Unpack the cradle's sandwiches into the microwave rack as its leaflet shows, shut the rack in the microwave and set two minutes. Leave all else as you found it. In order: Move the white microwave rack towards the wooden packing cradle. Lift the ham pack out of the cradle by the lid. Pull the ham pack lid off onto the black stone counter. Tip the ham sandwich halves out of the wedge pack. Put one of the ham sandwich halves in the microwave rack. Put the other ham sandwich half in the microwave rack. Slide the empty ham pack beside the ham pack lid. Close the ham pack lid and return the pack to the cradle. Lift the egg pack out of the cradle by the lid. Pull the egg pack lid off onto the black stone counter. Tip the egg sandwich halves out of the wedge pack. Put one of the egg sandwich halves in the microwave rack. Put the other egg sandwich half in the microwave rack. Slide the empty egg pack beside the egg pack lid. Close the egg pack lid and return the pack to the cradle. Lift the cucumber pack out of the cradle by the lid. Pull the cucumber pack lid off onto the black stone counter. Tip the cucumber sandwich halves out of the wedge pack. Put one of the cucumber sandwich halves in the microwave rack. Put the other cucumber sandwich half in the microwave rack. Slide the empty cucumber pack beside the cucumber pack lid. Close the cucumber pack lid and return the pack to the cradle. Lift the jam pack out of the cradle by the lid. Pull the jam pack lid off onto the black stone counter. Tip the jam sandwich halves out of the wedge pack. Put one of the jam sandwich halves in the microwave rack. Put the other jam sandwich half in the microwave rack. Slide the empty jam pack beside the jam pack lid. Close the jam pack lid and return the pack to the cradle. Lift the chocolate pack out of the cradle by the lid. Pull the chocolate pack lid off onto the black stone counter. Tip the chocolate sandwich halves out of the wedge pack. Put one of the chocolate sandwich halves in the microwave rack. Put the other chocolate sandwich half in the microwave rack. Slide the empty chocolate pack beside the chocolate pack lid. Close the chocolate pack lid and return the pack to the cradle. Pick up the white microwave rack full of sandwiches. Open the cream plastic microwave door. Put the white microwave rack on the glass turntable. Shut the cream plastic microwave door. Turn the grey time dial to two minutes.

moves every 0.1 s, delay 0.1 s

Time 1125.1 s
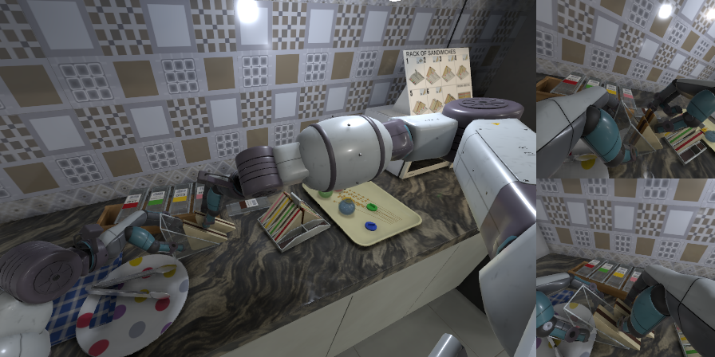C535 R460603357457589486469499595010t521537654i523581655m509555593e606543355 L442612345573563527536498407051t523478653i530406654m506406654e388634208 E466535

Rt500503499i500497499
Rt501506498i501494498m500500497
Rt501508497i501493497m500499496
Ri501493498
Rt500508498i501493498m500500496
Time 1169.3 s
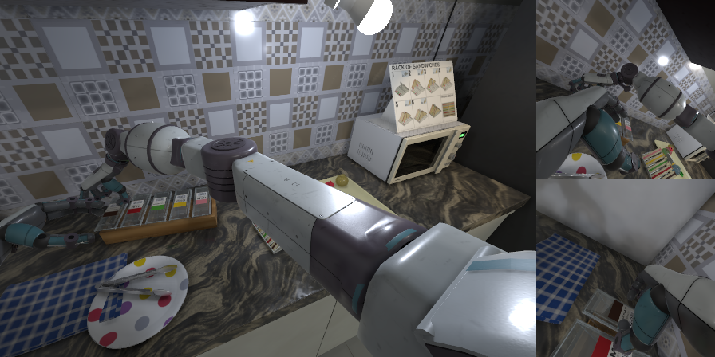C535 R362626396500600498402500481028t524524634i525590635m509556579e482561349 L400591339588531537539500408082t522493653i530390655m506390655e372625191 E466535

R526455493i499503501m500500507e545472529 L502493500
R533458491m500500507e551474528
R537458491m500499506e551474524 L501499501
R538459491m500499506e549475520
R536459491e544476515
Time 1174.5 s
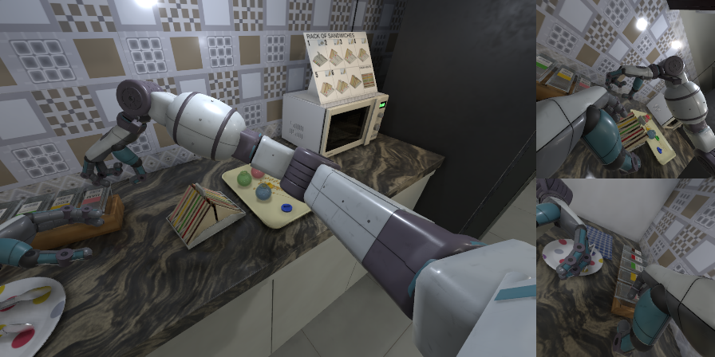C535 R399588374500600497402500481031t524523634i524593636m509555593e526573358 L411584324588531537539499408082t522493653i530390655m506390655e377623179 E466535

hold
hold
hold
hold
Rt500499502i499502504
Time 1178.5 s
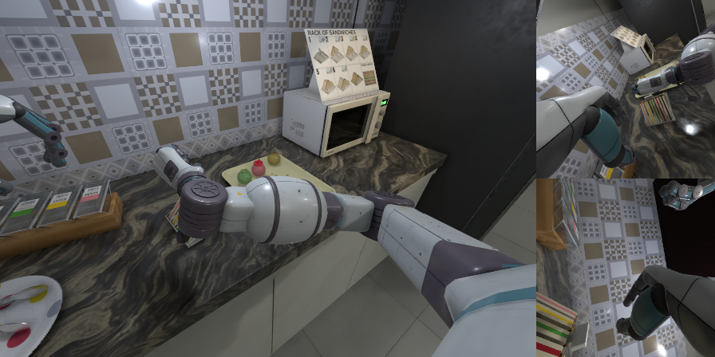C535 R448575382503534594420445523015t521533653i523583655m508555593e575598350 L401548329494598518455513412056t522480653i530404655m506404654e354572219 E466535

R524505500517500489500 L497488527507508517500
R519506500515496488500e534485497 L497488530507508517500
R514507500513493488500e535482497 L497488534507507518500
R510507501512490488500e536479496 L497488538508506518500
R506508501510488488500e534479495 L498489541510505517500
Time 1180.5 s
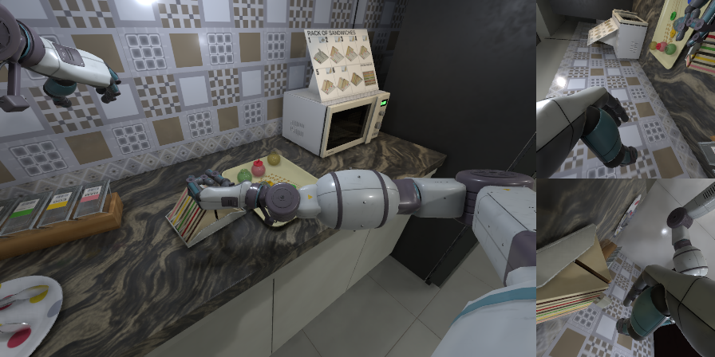C535 R454586379442492581419495441016t521533653i523583655m508555593e620575340 L395534382440559554433500426056t522480653i530404655m506404654e366559251 E466535

R500500500
Re500496502
hold
hold
L500499500
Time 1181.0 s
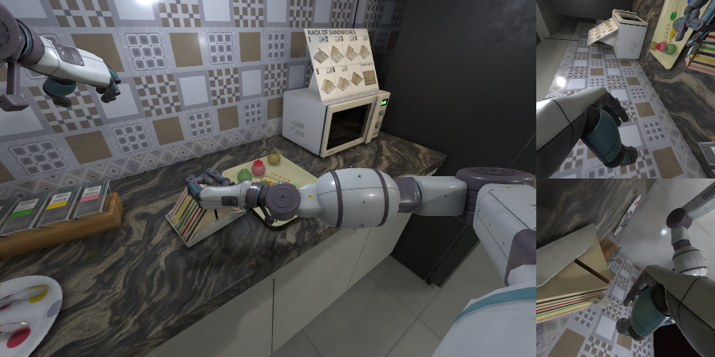C535 R454585379441491580420495441016t521533653i523583655m508555593e620574341 L395533382440559554433500426056t522480653i530404655m506404654e366559251 E466535

hold
hold
R496508504
R492516508
R491522509
R493523508
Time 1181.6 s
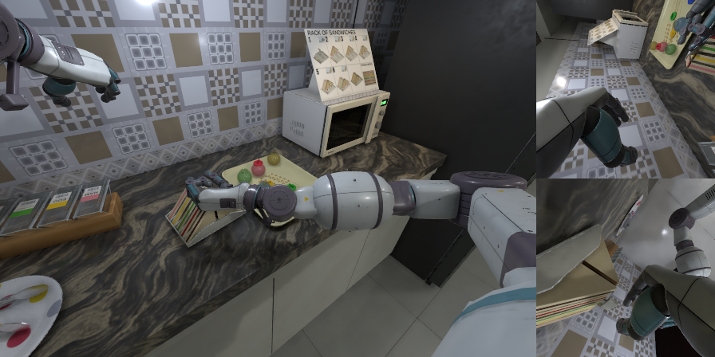C535 R452589381441491580420495441016t521533653i523583655m508555593e618577341 L395533382440559554433500426056t522480653i530404655m506404654e366559251 E466535

R496520504
R499515501
R500509499
R500507500
hold
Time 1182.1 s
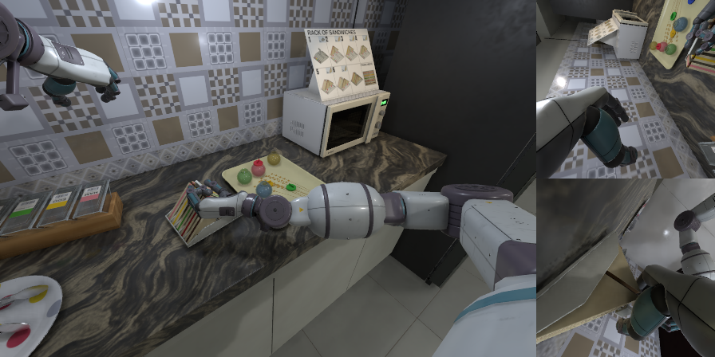C535 R451597383441491580420495441016t521533653i523583655m508555593e616584340 L395533382440559554433500426056t522480653i530404655m506404654e366559251 E466535

R500502500
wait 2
Rt500503500i500499500
Rt500506500i500496500
hold
Rt500505500i500496500
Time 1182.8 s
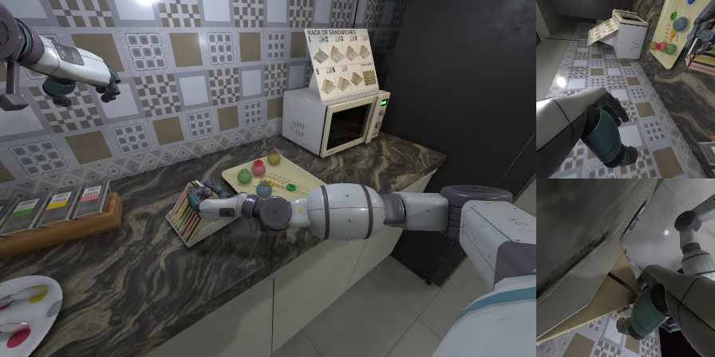C535 R451598383441491580420495441013t521535653i523582655m508555593e616585339 L395533382440559554433500426056t522480653i530404655m506404654e366559251 E466535

Rt500505500i501495500
hold
Rt500504500i501495500
Rt500505500i500496500
Rt500505500i500496500
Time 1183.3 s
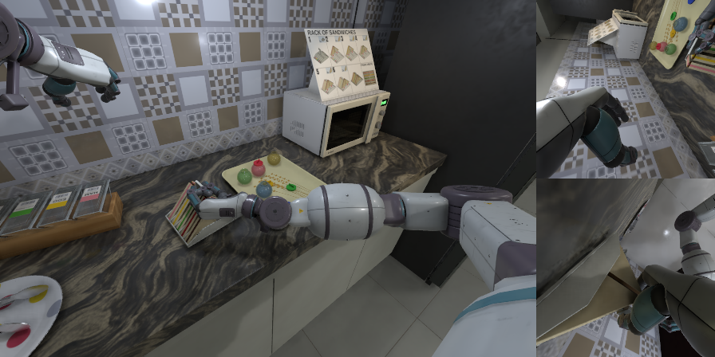C535 R451598383441491580420495441002t522542653i524575655m508555593e616585339 L395533382440559554433500426056t522480653i530404655m506404654e366559251 E466535

Rt499505500i500495500
Rt500499499i501495500
Rt500507498i501494498m500500499
Rt502521492i503481492m500500497
Rt504535485i506470485m500499496
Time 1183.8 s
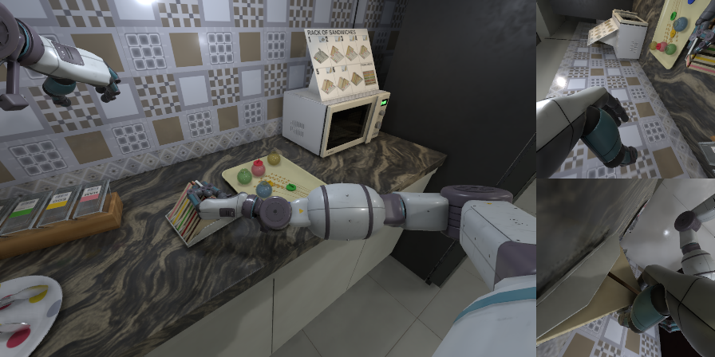C535 R451598382441491580420495441000t521545653i524570655m508555593e616585339 L395533382440559554433500426056t522480653i530404655m506404654e366559251 E466535

Rt505538482i507466482m500500496
Rm500500496
Rm500500496
Rm500500496
Rm500500496
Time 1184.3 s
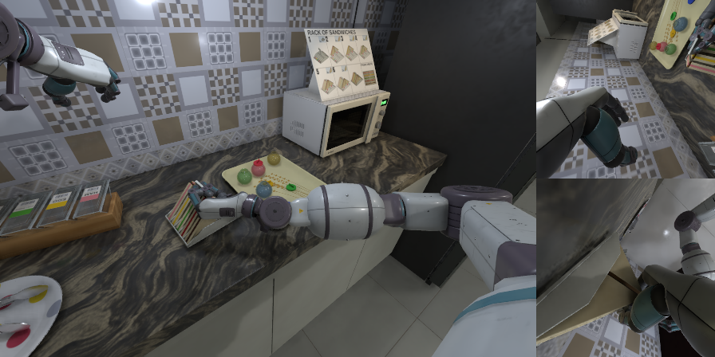C535 R451598383441491580420495441000t522547653i525569654m508554587e616585339 L395533382440559554433500426056t522480653i530404655m506404654e366559251 E466535

hold
R500500500m501500496
R500496500499500501500
R500490500498499503500m500500497
R500483500497499505500t505536483m500501498e502500499
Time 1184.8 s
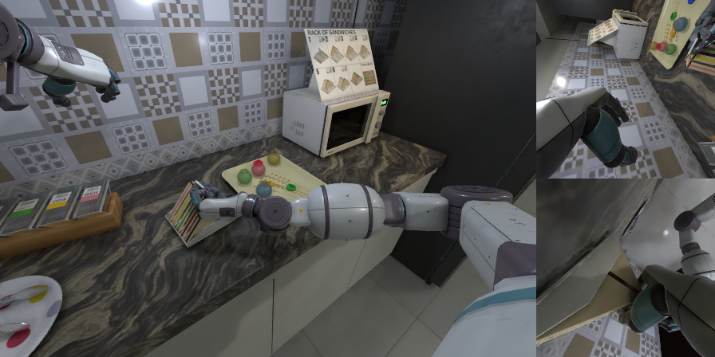C535 R451598382441492580420495440000t522547653i525569654m509555581e616585339 L395533382440559554433500426056t522480653i530404655m506404654e366559251 E466535

R501477500497499506500e502497500
R502470498
R504466496
R506464495
R510467495
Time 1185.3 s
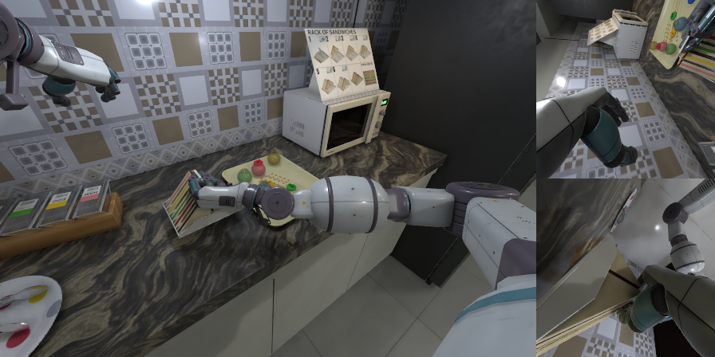C535 R451586382440491580421487440000t521548652i525569654m509556579e618581339 L395533382440559554433500426056t522480653i530404655m506404654e367558251 E466535

R519472497
R529479499500501500500
R536484500e530476483
R538485501
R539488502500501500500
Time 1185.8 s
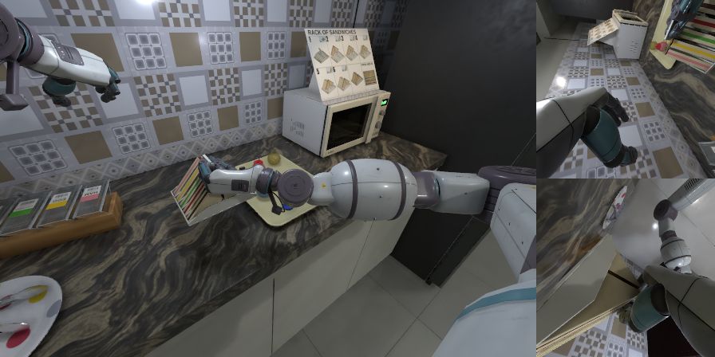C535 R463574380441491580421487440000t521548652i525569654m509556579e628570335 L395533382440559554433500426056t522480653i530404655m506404654e367559251 E466535

R537489502
R530490502501501501500
R523492501501501501500
R514495500
R508496501
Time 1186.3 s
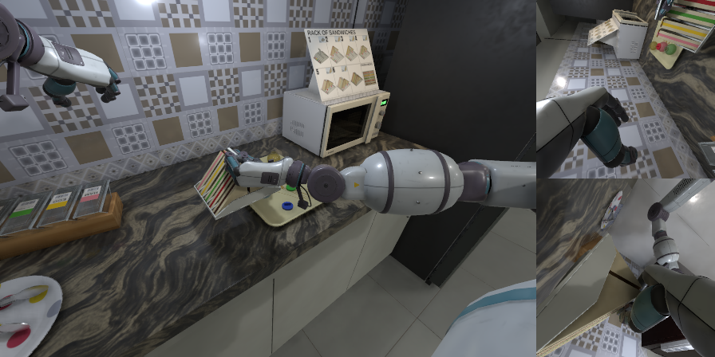C535 R480569381442491581420487441000t521548652i525569654m509556579e642557326 L395533382440559554433500426056t522480653i530404655m506404654e366559251 E466535

hold
hold
R500499500
hold
hold
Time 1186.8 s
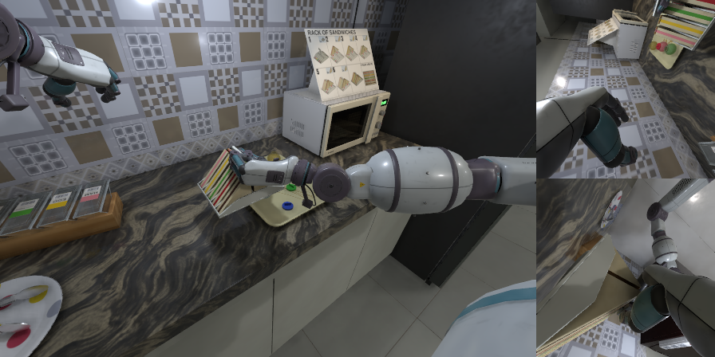C535 R482568381442491581420487442000t521548652i525569654m509556579e643555325 L395533382440559554433500426056t522480653i530404655m506404654e366559251 E466535

B500499500
Rt507535484m500500499 B500497499
B500495499
B500492498
B500490497
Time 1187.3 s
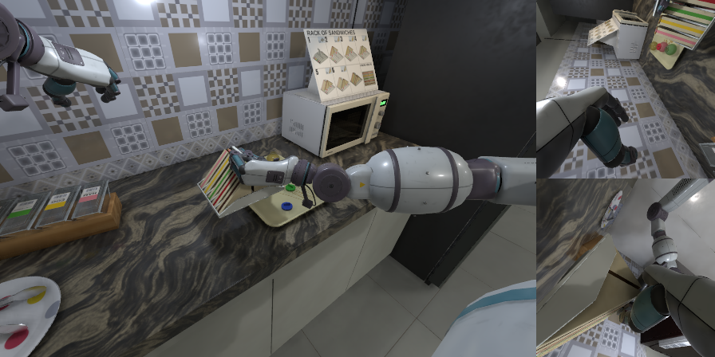C535 R482568381442491581420487442000t521548652i525569654m509556579e643555325 L395533382440559554433500426056t522480653i530404655m506404654e367559251 E466535

B499488497
B499486496
B499484496
B500482495
B500480495
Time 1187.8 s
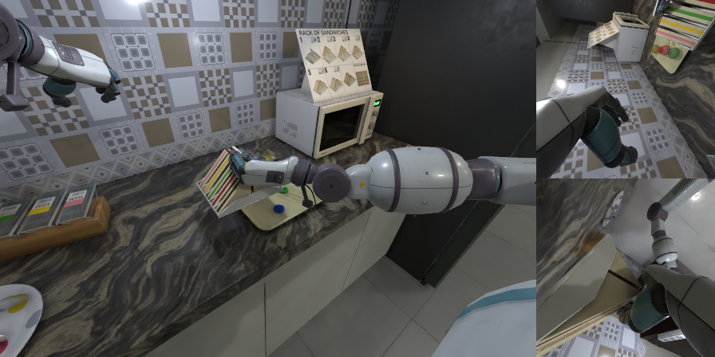C535 R482568381442491581420487442000t521548652i525569654m509556578e643555325 L395533382440559554433500426056t522480653i530404655m506404654e367559251 E466535

B499478494
B499476494
B499474493
B499472493
B499470492
